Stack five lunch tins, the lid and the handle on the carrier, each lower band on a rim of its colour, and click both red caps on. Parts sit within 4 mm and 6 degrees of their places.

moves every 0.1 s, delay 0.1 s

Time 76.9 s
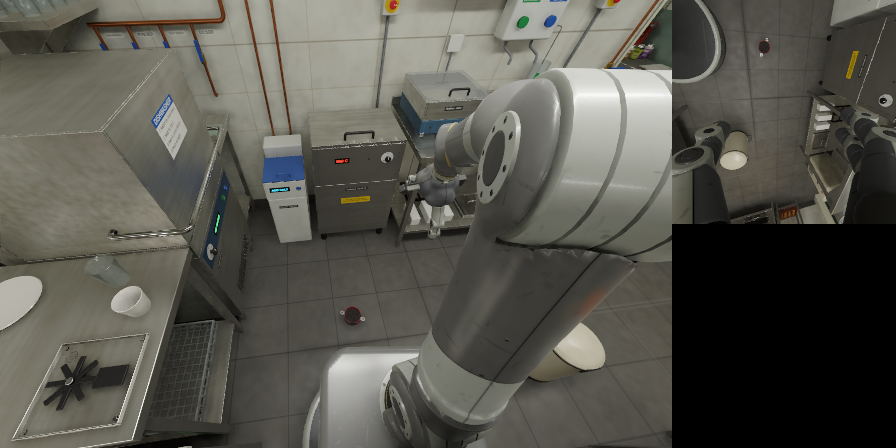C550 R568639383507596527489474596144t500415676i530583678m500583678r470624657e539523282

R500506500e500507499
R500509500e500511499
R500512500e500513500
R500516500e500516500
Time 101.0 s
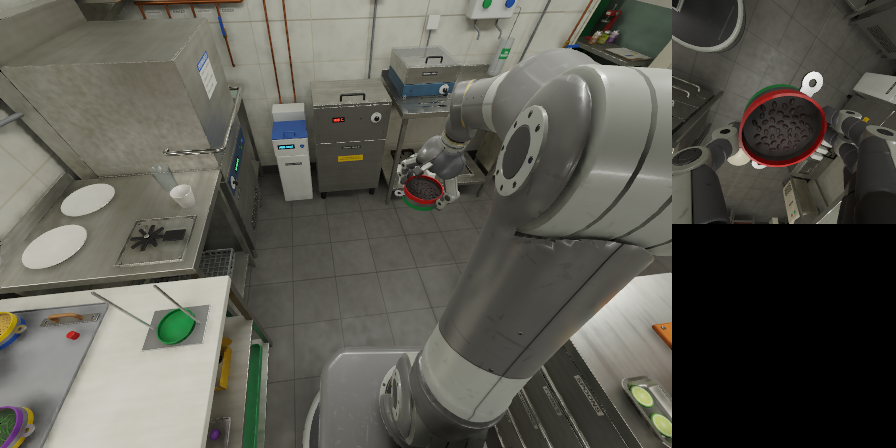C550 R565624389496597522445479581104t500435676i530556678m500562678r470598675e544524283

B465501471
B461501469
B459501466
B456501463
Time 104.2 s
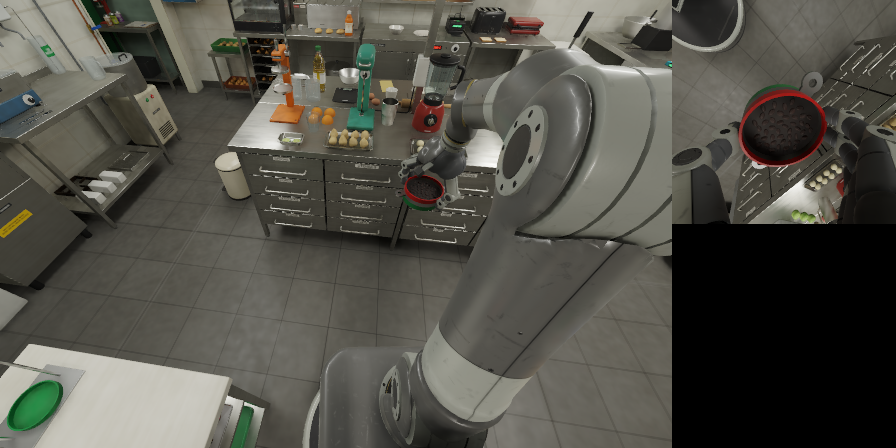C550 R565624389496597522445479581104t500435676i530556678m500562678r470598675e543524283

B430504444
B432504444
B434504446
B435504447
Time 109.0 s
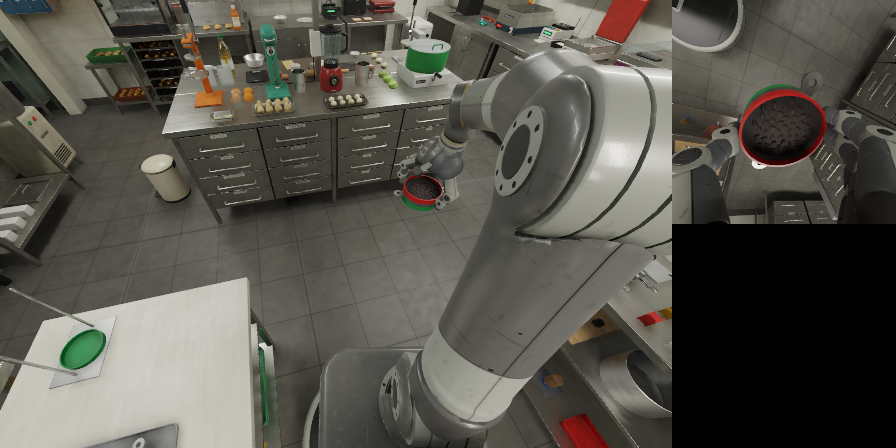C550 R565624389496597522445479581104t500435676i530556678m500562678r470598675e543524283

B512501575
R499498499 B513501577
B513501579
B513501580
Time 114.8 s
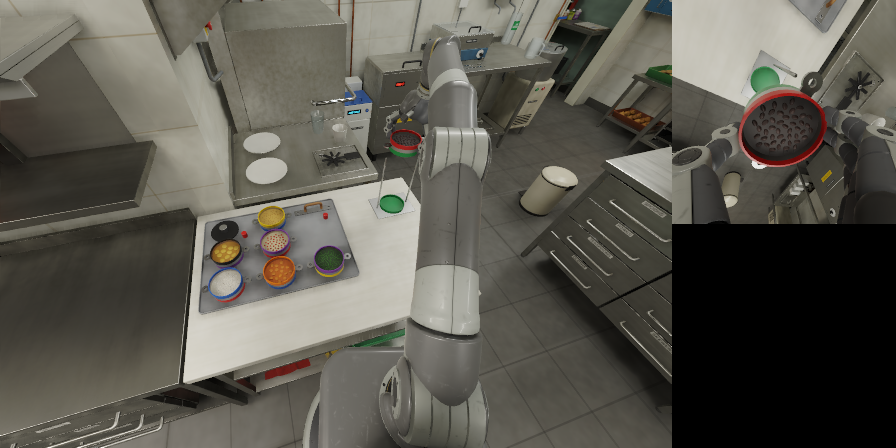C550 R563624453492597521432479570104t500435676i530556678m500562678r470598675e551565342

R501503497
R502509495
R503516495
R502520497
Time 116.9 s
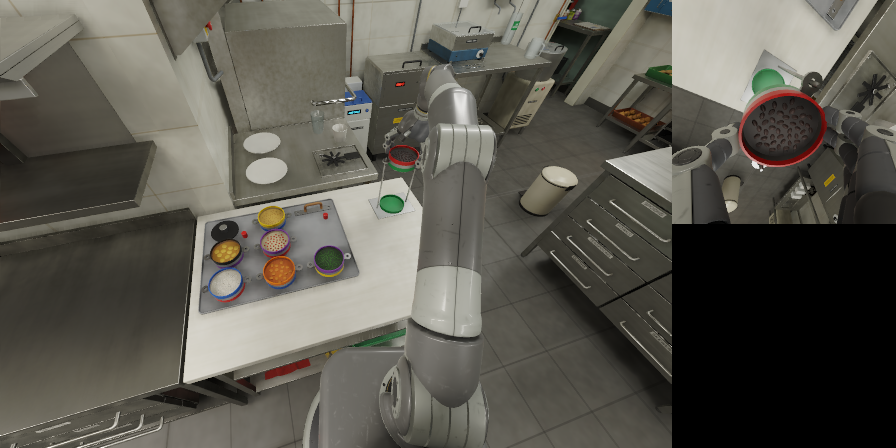C550 R564639452492597521432479570104t500435676i530556678m500562678r470598675e551563340

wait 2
R500498499
R500502499
R500508499
R500519500
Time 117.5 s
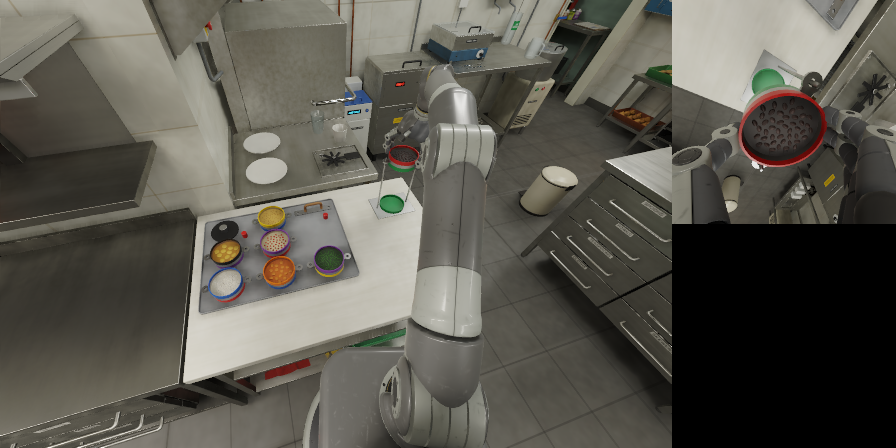C550 R564640452492597521432479570104t500435676i530556678m500562678r470598675e551563341

R500532500
R500543499
R500548500
R500551499
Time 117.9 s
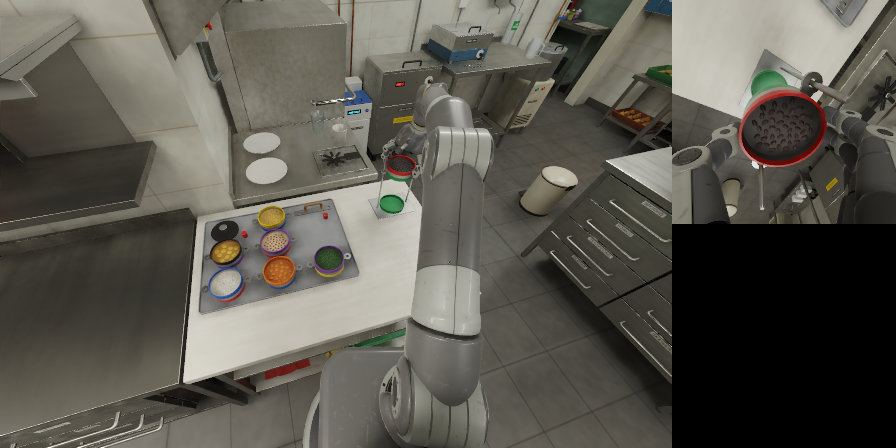C550 R564656452492597521432479570104t500435676i530556678m500562678r470598675e552568343

R500552499
R500551499
R500549500
R500542500
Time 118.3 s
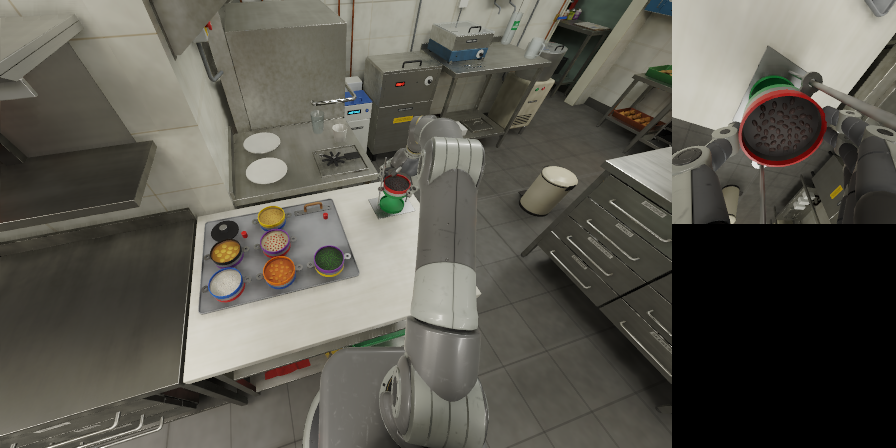C550 R564680452492597521432479570104t500435676i530556678m500562678r470598675e554577348

R500531499
R500519499e498510505
R500511499
R499506500
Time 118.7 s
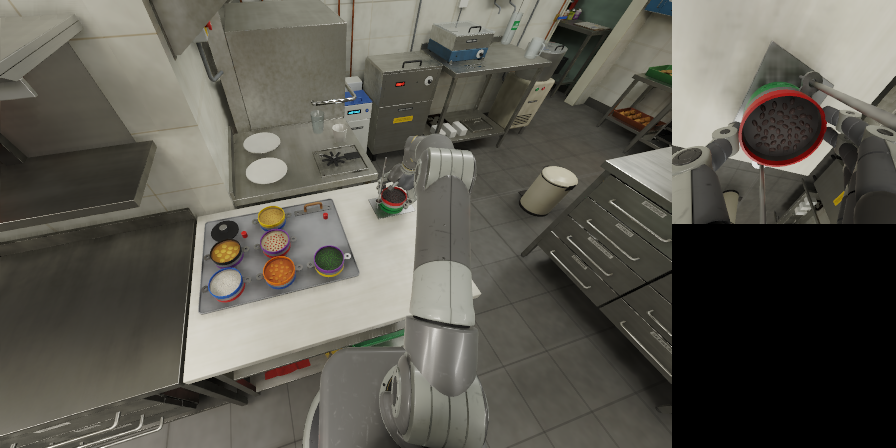C550 R564693452492597521432479570104t500435676i530556678m500562678r470598675e553582350

R500502500
hold
hold
Rt500518500i500486500m500485500
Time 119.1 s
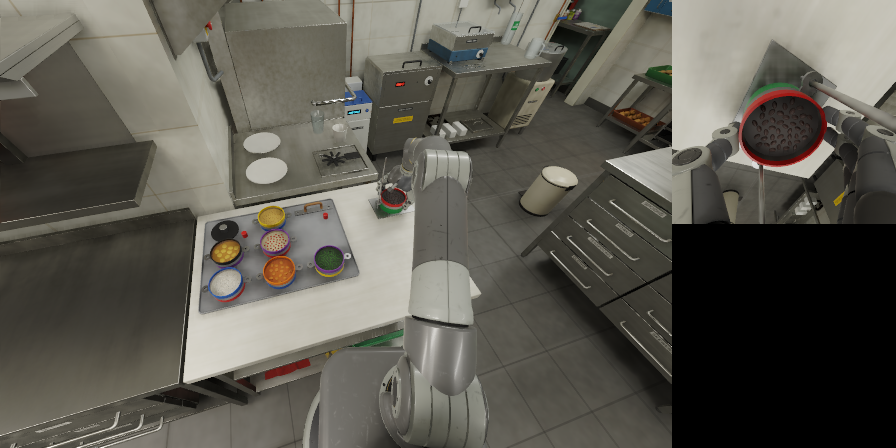C550 R564694452493597521432480570104t500435676i530556678m500563678r470598675e553582351

R500501499t500501500i500500501m500500501
Rt500498500i500501500m500501500
R500500500t500497500i500502500m500503500
R500494500t500496500i500503500m500503500
R500485500t500493500i500511500m500507500r500507496
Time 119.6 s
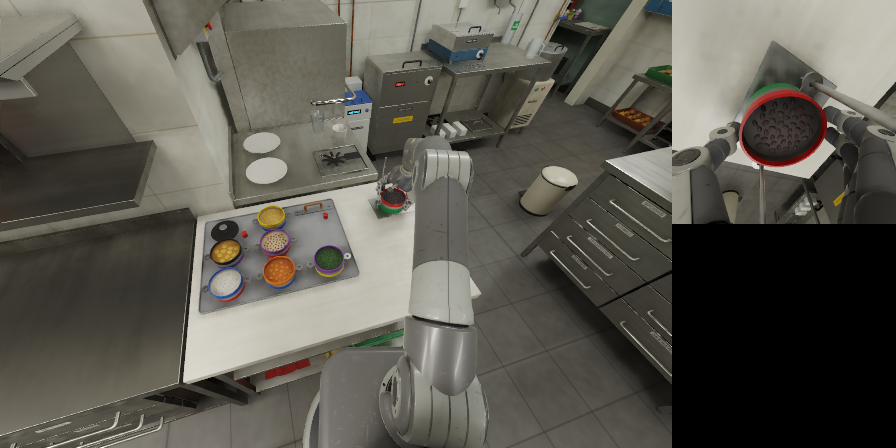C550 R564693452492597521432479570111t500432676i530559678m500566678r470598675e553581350

R500471500t500488500i500518500m500513500r500515491
R500459500t500491500i500514500m500509500r500520487
R500451500m500504500r500518487
R500447500t500499500m500499500r500512491
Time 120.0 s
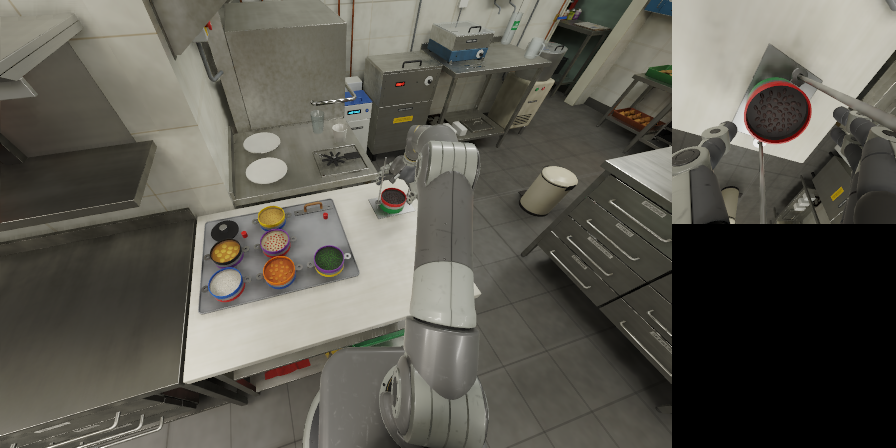C550 R564676452492597522432479570130t500423676i530575679m500576678r470616664e553573346

R500446500r500508494
R499446500
R500446500r500502498
R500446500
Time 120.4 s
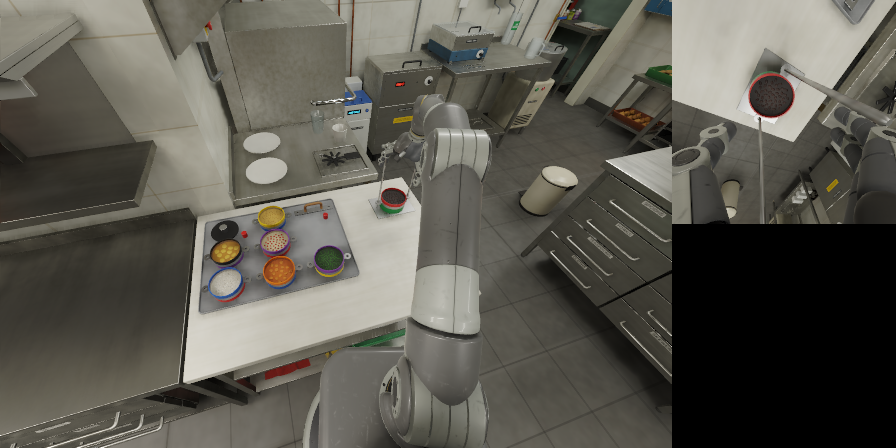C550 R564652452492597522432479570129t500423676i530575679m500575678r470623659e552565342

R500446500r500502498
R498448499r500503497
R488455492
R475465484500500501500
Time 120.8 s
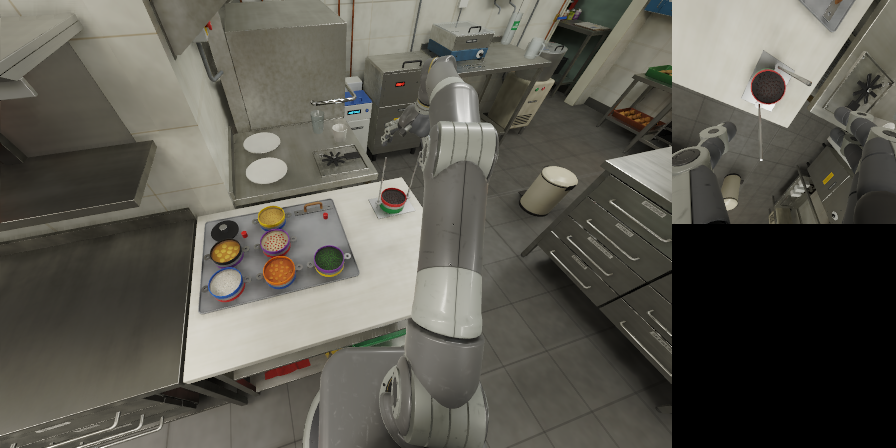C550 R562629450492597522432479570129t500423676i530575679m500575678r470622659e550559338

R464484476501499501500
R458503472501499501500
R457513471501500502500
R457514472
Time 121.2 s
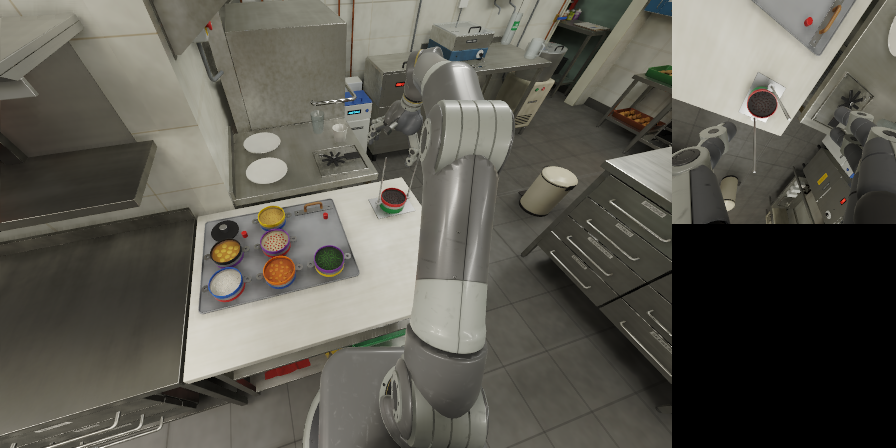C550 R545628439490597524432476569129t500423676i530575678m500575678r470622659e543545325

R456514471501500501500
R455514471501499501500
R456514471501499502500
R458514472
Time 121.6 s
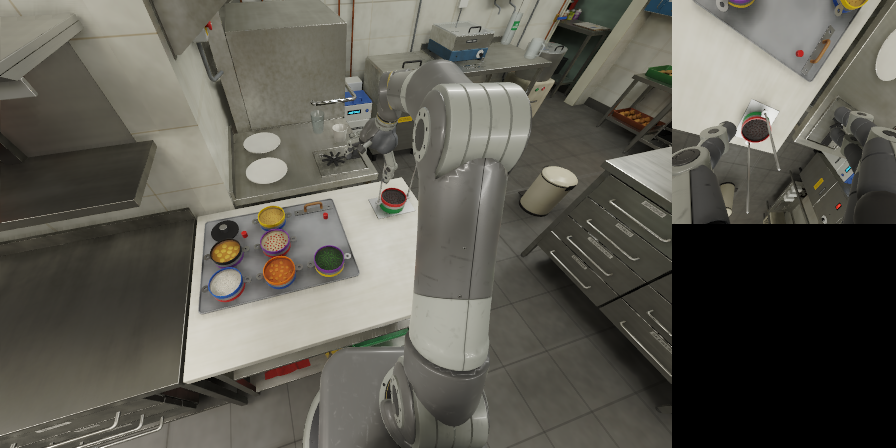C550 R525634426488596526432473568129t500423676i530575678m500575678r470622659e537537314

R457514472501500501500
R456514472501499501500e484490482
R456514471501499501500
R457514471501500501500
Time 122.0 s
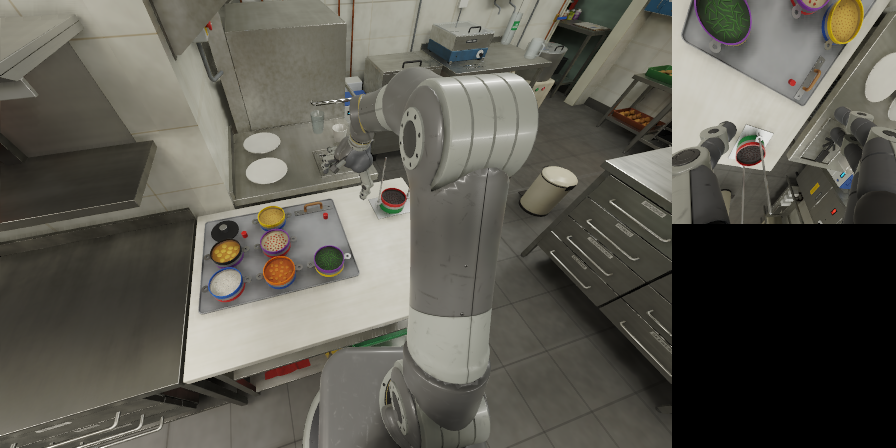C550 R505641413486595527432471567129t500423676i530575678m500575678r470622659e530532306

R457514472
R457514472500499501500
R456515471
R457515471
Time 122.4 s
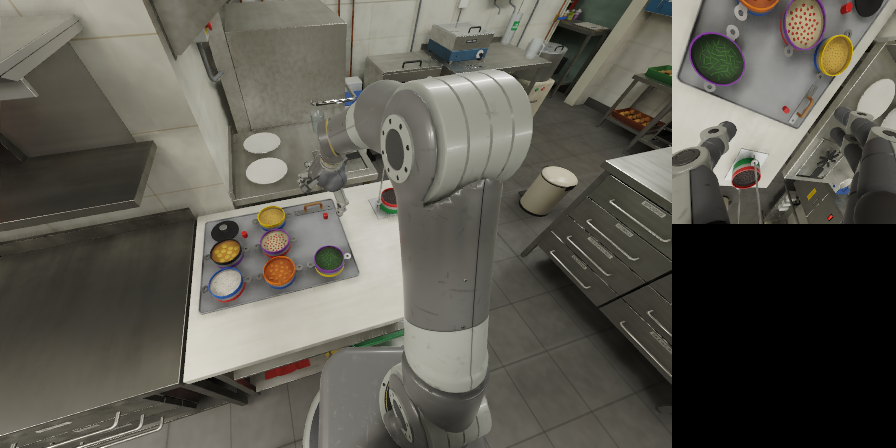C550 R486647400485595528432469567129t500423676i530575678m500575678r470622659e524531301

R457514472
R456513472
R456514471
R457514472499499499500
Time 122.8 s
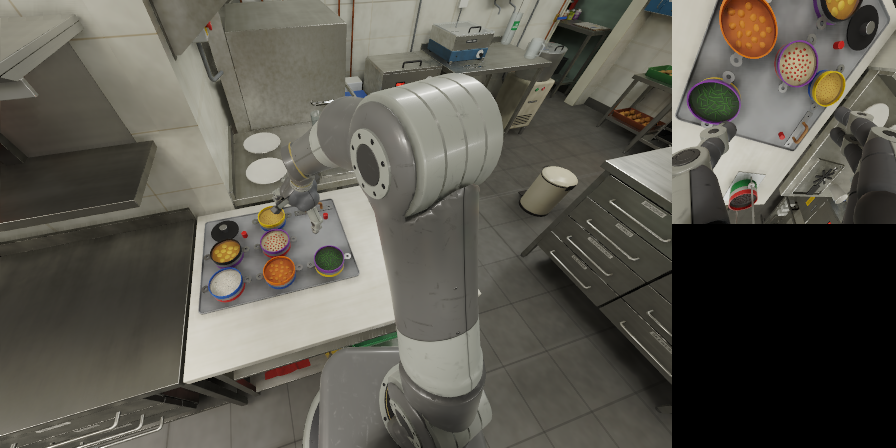C550 R466654387485595528432470567129t500423676i530575678m500575678r470622659e517531298

R457515472
R456514472
R456514471499500499500
R456514471
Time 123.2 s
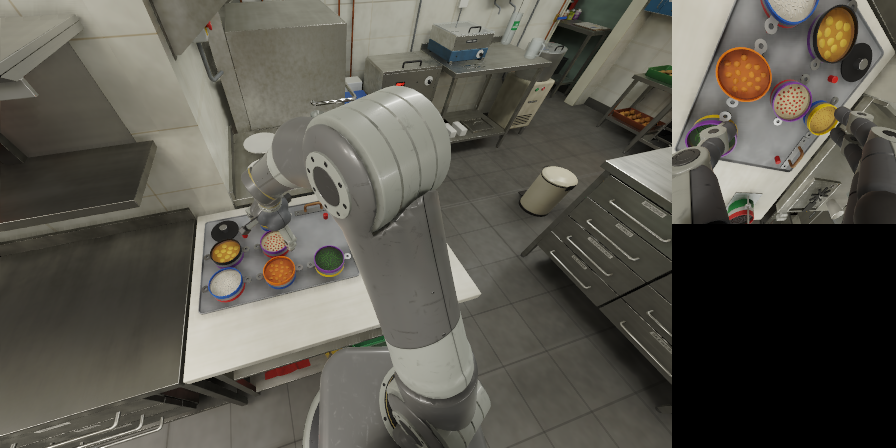C550 R447660375487596526431472567129t500423676i530575678m500575678r470622659e506534296

R456514472499499499500
R457514472
R457514472499499499500
R457515472
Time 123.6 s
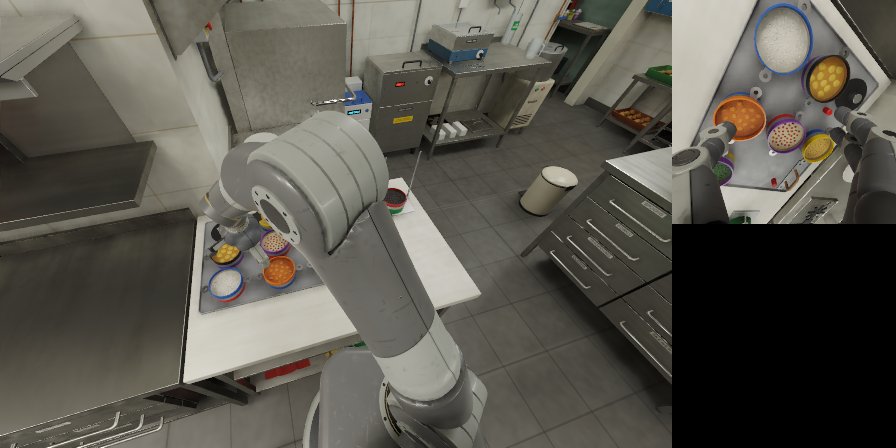C550 R427667362488596525430474567129t500423676i530575678m500575678r470622659e493539294

R458518473499500499500
R461521474498500499500
R470523481498499499500
R481524488498499498500
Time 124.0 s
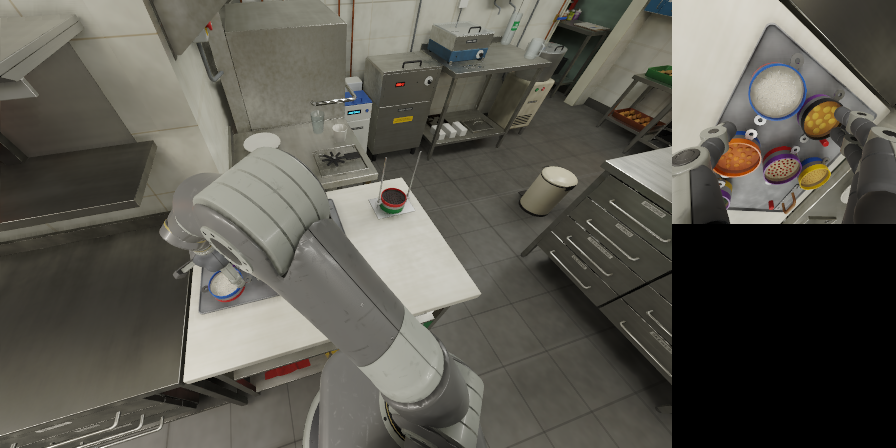C550 R411676351491597522429478567129t500423676i530575678m500575678r470622659e481547292

R492519495
R498513499e492507500
R501507500
R501503500
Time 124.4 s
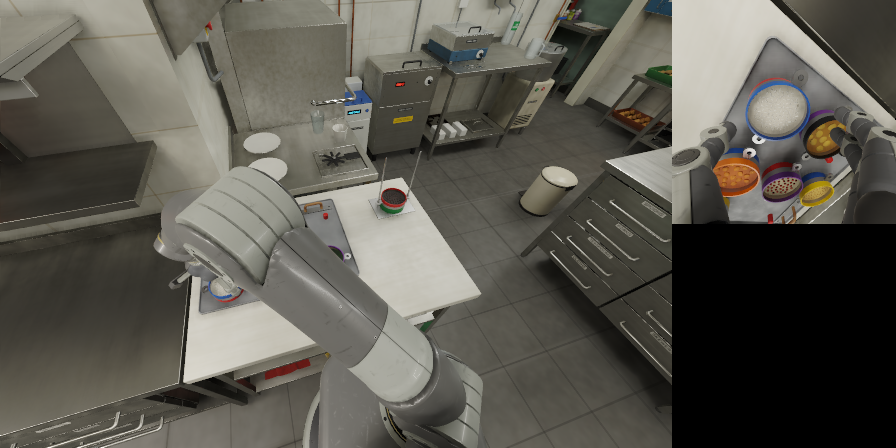C550 R408683350492597522429479567129t500423676i530575678m500575678r470622659e476551292

hold
hold
hold
R500506500t500505500i500496500m500495500r500503497
R500514501
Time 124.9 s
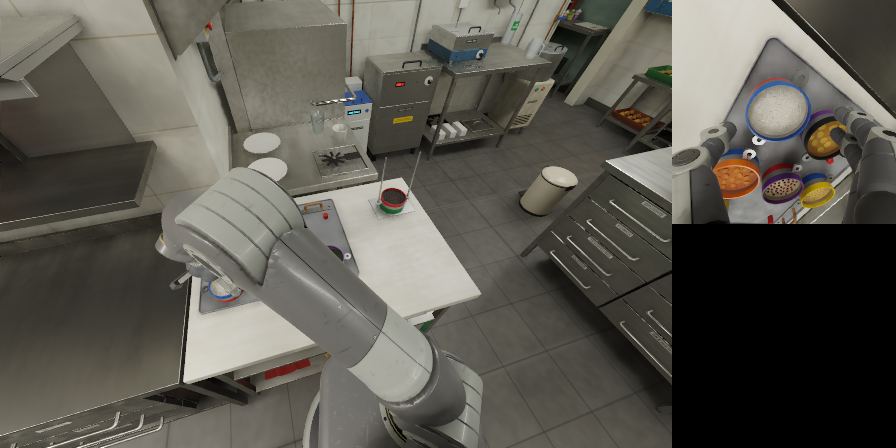C550 R408683350492597522429479567129t500423676i530575678m500575678r470622659e476552293

R500523501
R500529501500501500500t500503500i500496500m500495500r500503497
R500525501t500502500i500496500m500495500
R500516501t500502500i500496500m500495500
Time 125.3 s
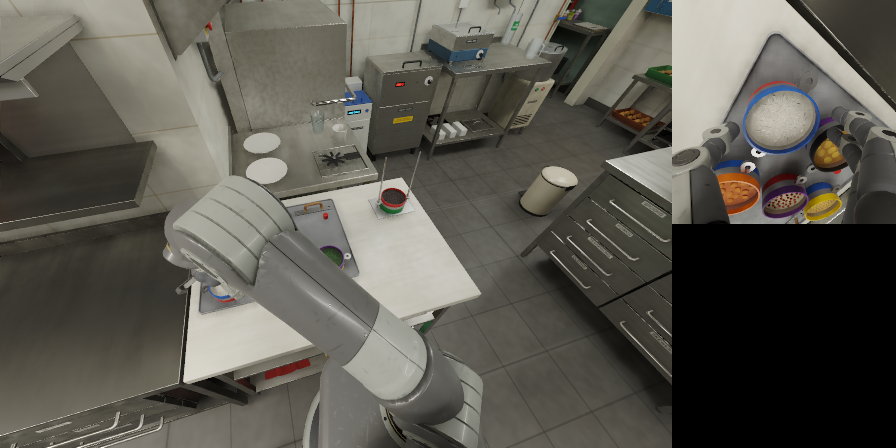C550 R408694350492597521429480567119t500427676i530570678m500569678r470621660e471558295

R500507501t500503500i500496500m500495500
R501502500t500503500i500496500m500495500
Rt500504500i500496500m500495500
Rt500504500i500496500m500499500
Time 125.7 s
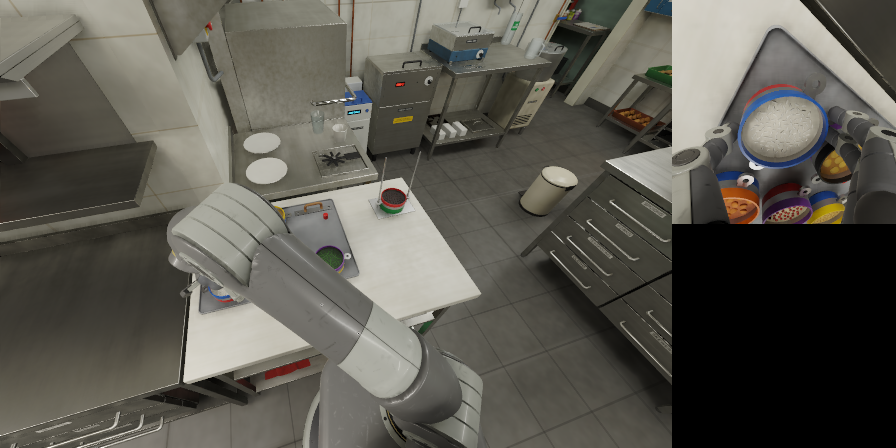C550 R408697350492597522429479567110t500430676i530565678m500564678r470621660e471559295

Rt500504500i500496500m500501500
Rt500499500i500496500m500501500
Ri500496500
Ri500495500
hold
Ri500495500
Ri500495500
Rt500503500i500500499m500499500
Rt500515501i500492500m500490501r500502498
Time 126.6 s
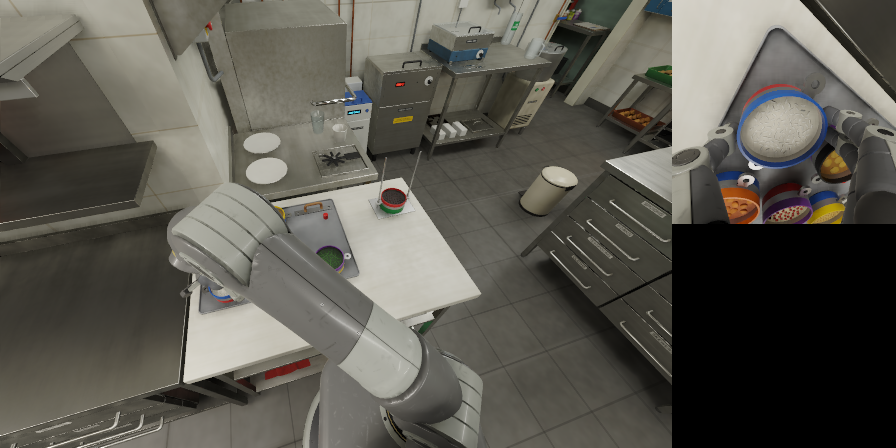C550 R408697350492597522429479567111t500430676i530556678m500564678r470621660e471559295

Rt500528499i500482499m500480500r500498501
Rt500537498i500473498m500473499r500495504
Rt500535497r500493505
Rt500536497i500471497m500472498r500495504
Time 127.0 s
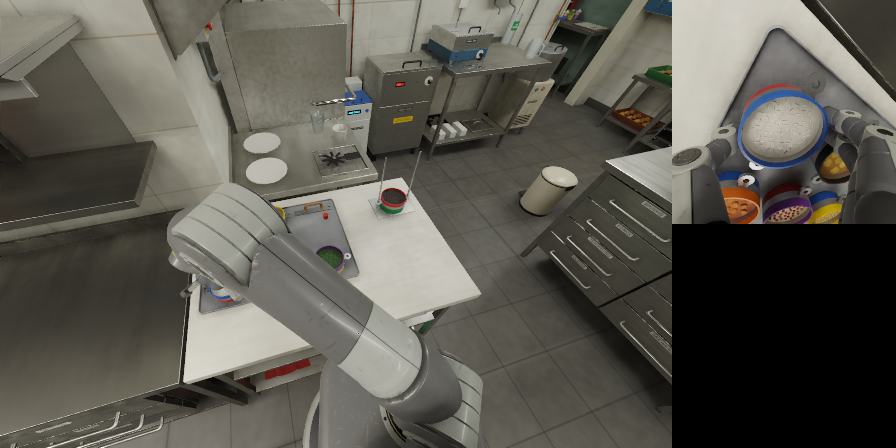C550 R408697350492597521429479567104t500435676i530556678m500562678r470613667e471559295

Rr500497502
R500498500m500472498r500499500
R500493500
R500485500
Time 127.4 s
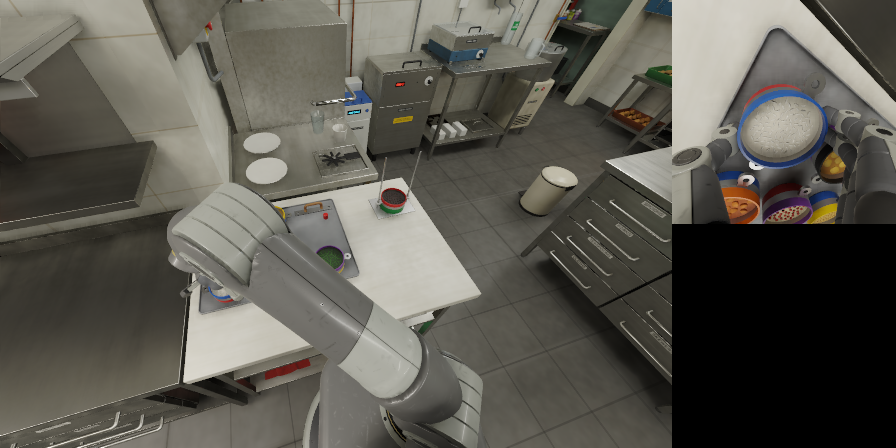C550 R408696350492597521429479567104t500434676i530555678m500561678r470605672e471559295

R501471500
R503460501
R511454507
R521456513
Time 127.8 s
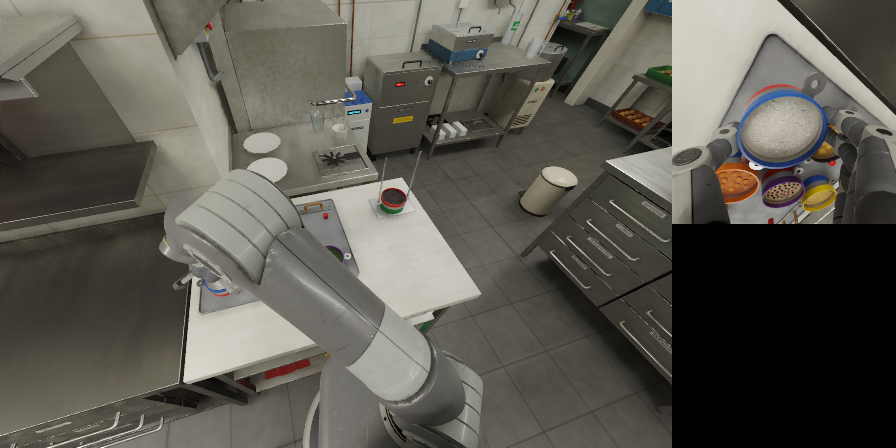C550 R410680352492597522429479567104t500434676i530555678m500561678r470603674e479550293

R531465520
R538474524
R541479526
R542480527
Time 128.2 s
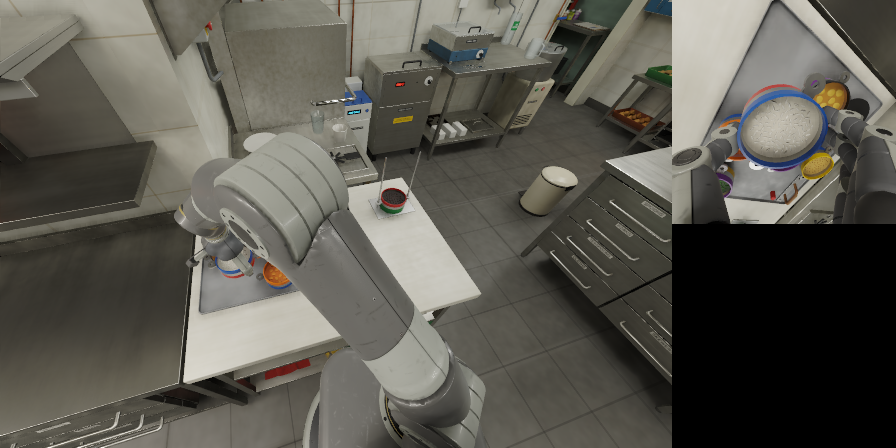C550 R426668361492597522429479567104t500434676i530555678m500561678r470603674e492541295

R542481527500500500500
R542481527
R542482527
R541481527
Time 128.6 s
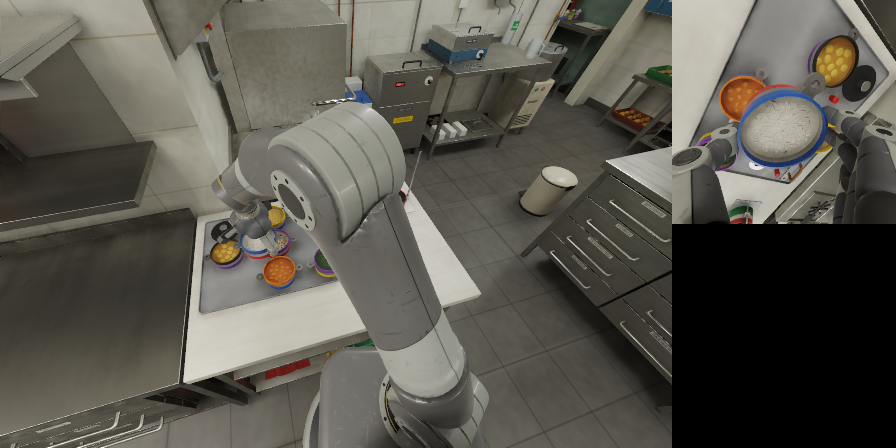C550 R444660374491597522429479567104t500434676i530555678m500561678r470603674e503536297

R542481527
R542481527
R542481527
R542481527500500500500
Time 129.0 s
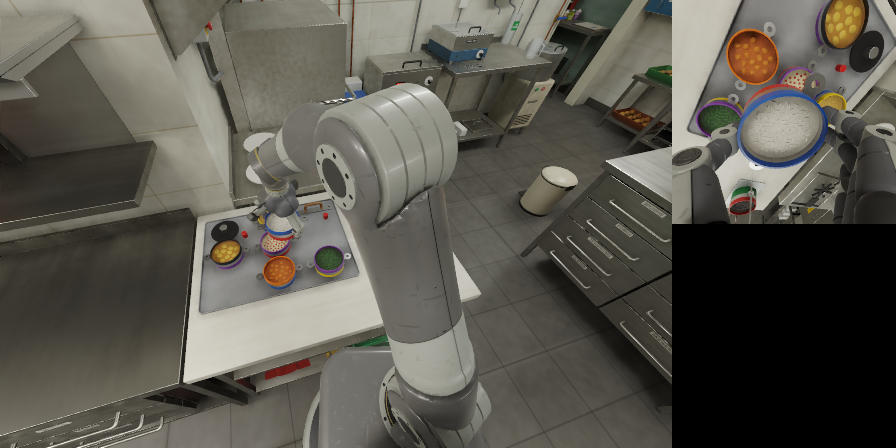C550 R463651386491597522429479567104t500434676i530555678m500561678r470603674e513533299

R542481527
R542481527
R541481527
R541482526
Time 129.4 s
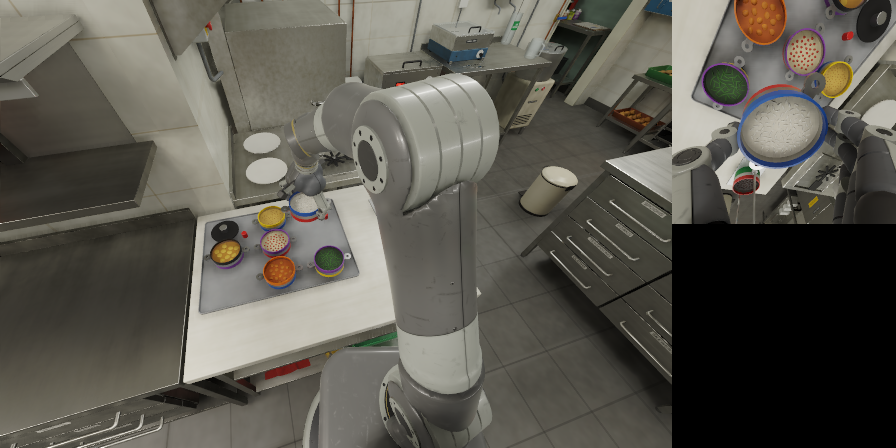C550 R482643398491597521429479567104t500434676i530555678m500561678r470603674e521532301

R542481527500499500500
R542481527
R542481527
R542481527
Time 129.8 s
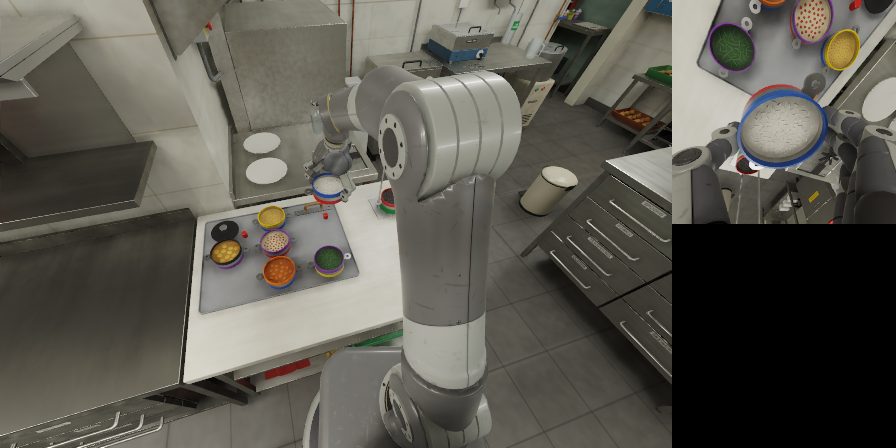C550 R500635410491597521428479566104t500434676i530555678m500561678r470603674e527533306

R542482527e507507513
R542482527e507508515
R541484527
R543487527
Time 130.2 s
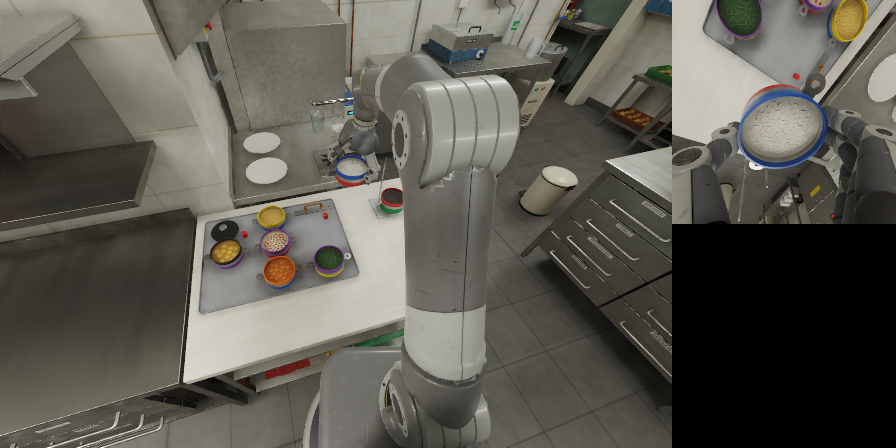C550 R519627423491597521428479566104t500434676i530555678m500561678r470603674e531536312

R544490528
R544492528
R544496528
R545498528
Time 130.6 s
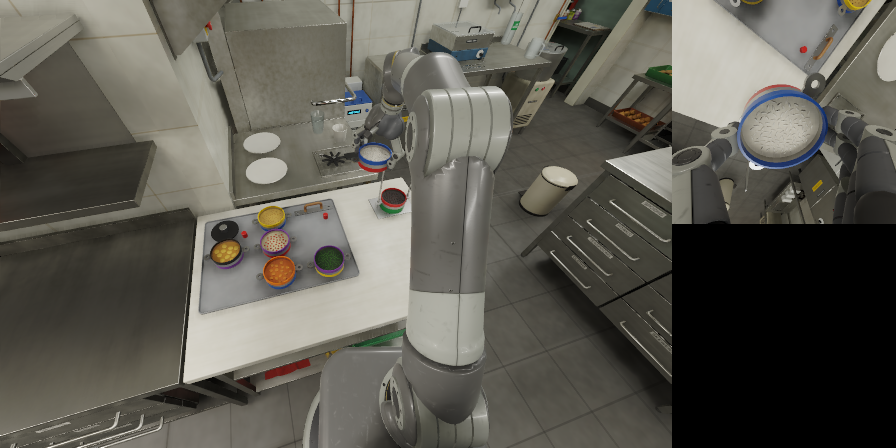C550 R539624435491597521428479566104t500434676i530555678m500561678r470603674e538543323

R545499529
R543499528
R538499524501499499500
R532499520
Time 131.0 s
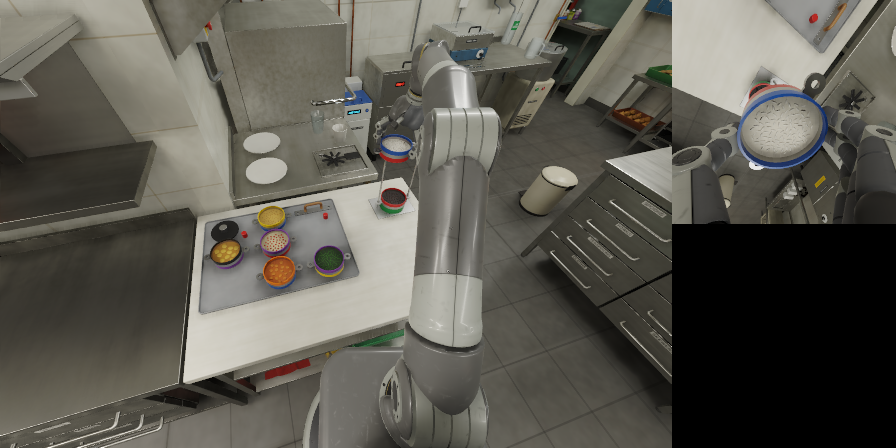C550 R557625447491597521428479566104t500434676i530555678m500561678r470603674e547556335

R521499513
R512499508
R505498504
R502498501
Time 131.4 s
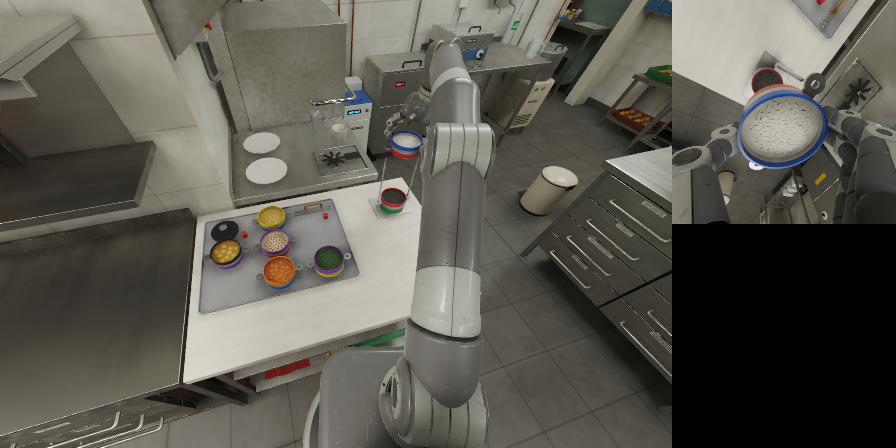C550 R564624452491597521427479565104t500434676i530555678m500561678r470603674e551563340

R501499500
hold
hold
hold
R499503499
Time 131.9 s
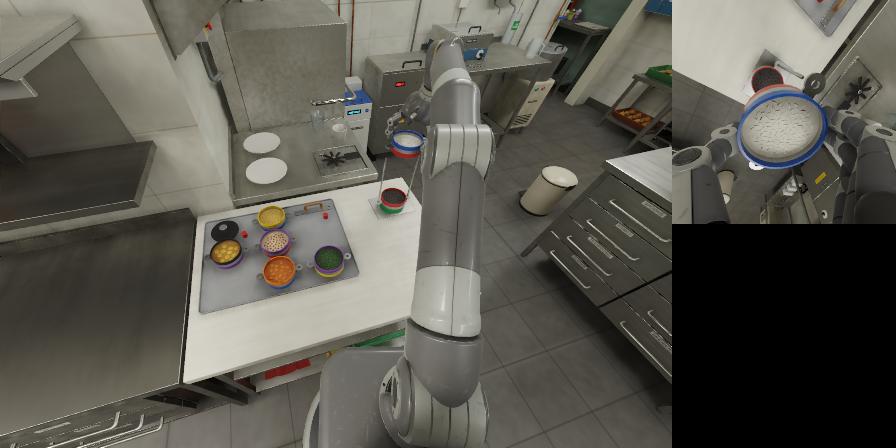C550 R564624452491597522427479565104t500434676i530555678m500561678r470603674e551563340

R499510499
R499519500500501500500
R500525500
R500523500
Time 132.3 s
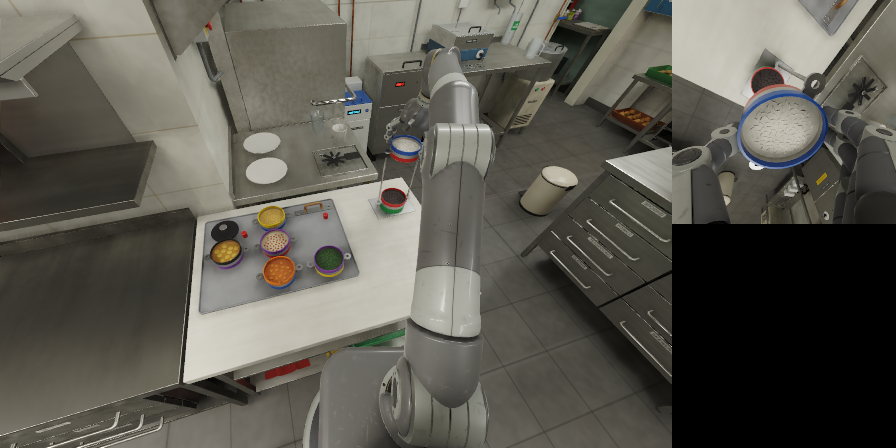C550 R564633452492597522428479566104t500434676i530555678m500561678r470603674e551563340

R500518499
R499513499
R499509499
R500505499
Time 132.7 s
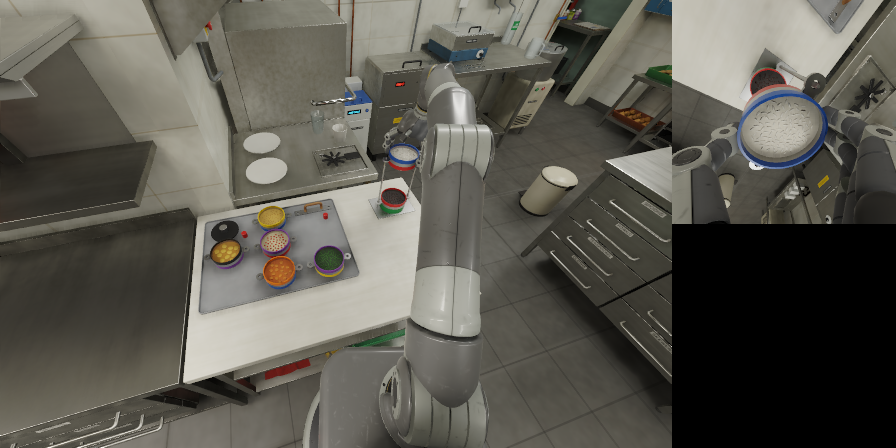C550 R564640452492597522428479566104t500434676i530555678m500561678r470603674e551563341

hold
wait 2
R500498500
hold
R500502500
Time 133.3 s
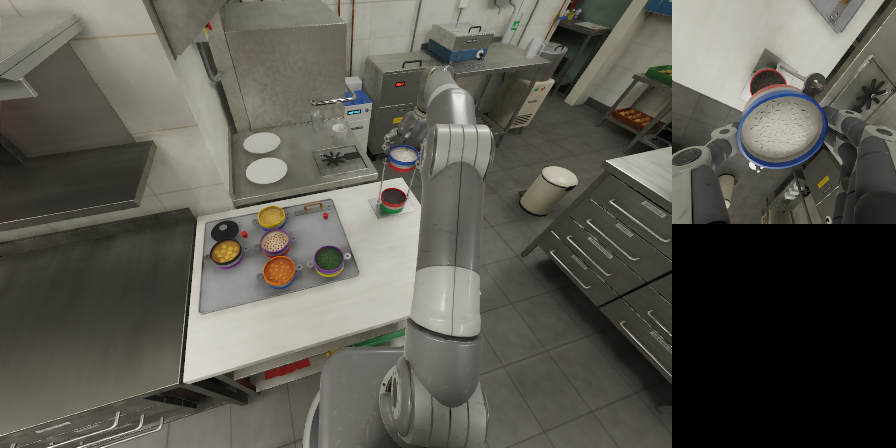C550 R564640452492597522428479566104t500434676i530555678m500561678r470603674e551563341

R500509499
R500520499
R501533500
R501545500
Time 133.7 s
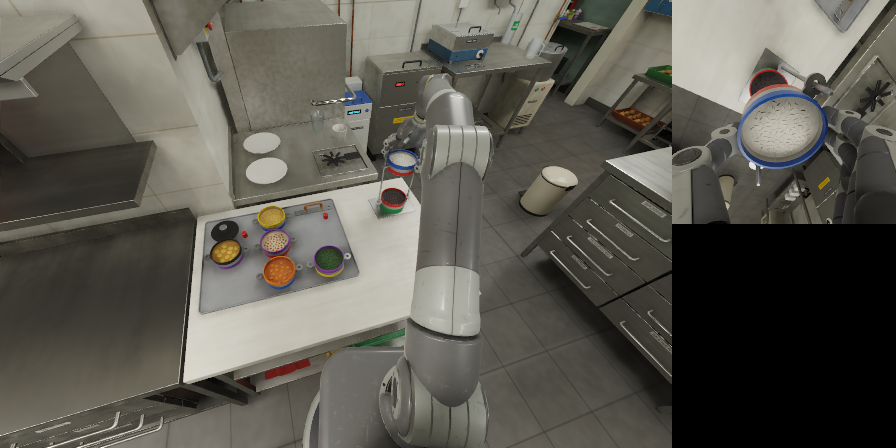C550 R564649452492597522428479566104t500434676i530555678m500561678r470603674e551565342

R500551500
R500551500
R500550499
R500544499
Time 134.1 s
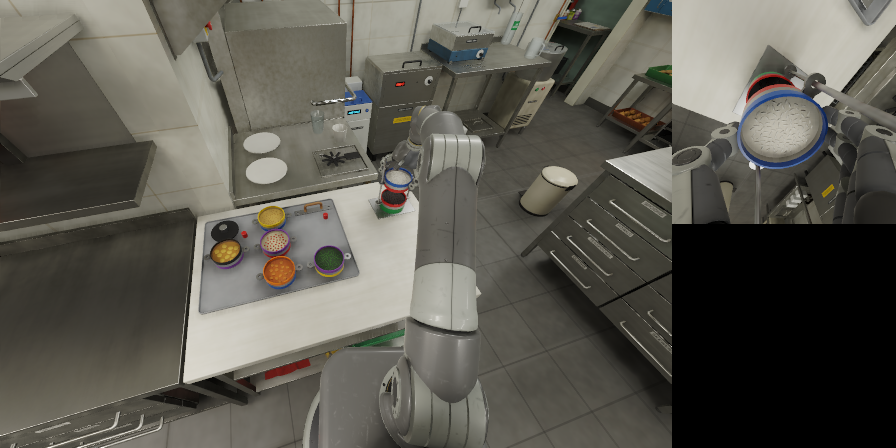C550 R564673452491597521428479566104t500434676i530555678m500561678r470603674e552572346

R500533500
R500521499
R500512499
R500506499
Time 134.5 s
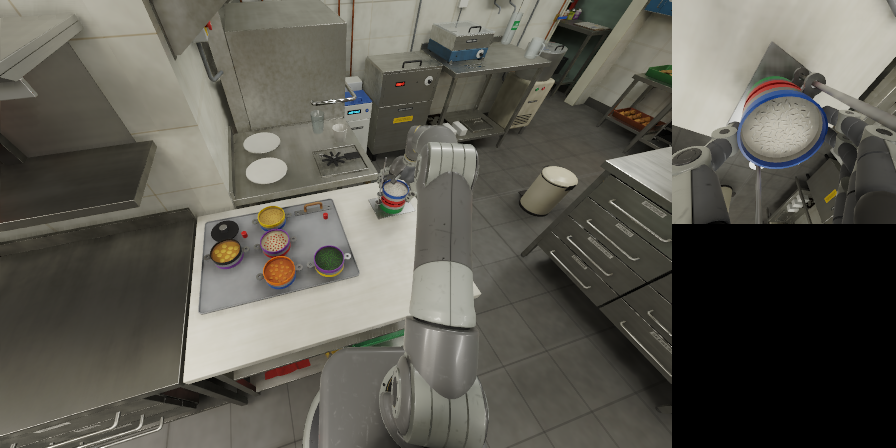C550 R564684452492597521428479566104t500434676i530555678m500561678r470603674e553577348

R500502500
hold
hold
R500501500500500501500t500519500i500486499m500486500r500503498
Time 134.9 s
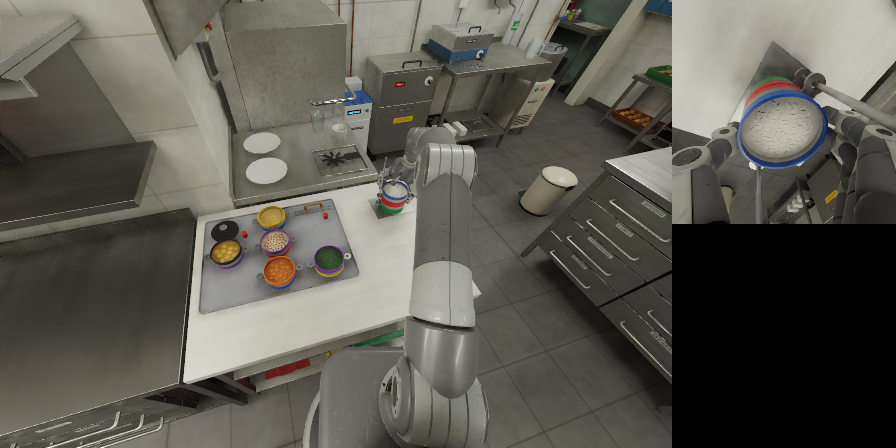C550 R564684452492597521428480566104t500434676i530555678m500561678r470603674e553577349

Rt500499500i500499500m500500501r500501500
Rt500498500i500501500m500501500
R500499500t500497500i500503500m500503500
R500494500t500497500i500503500m500503500
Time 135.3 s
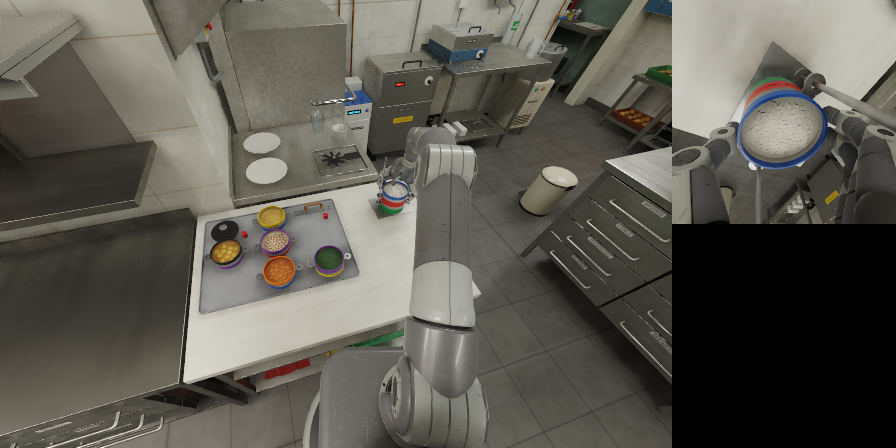C550 R564684452491597521428479566109t500431676i530557678m500563678r470603674e553578349

R500485500t500494500i500511500m500508500r500506496
R500471500t500488500i500518500m500513500r500513491
R500459500t500492500i500515500m500509500r500516489
R500451500r500515489e493482491
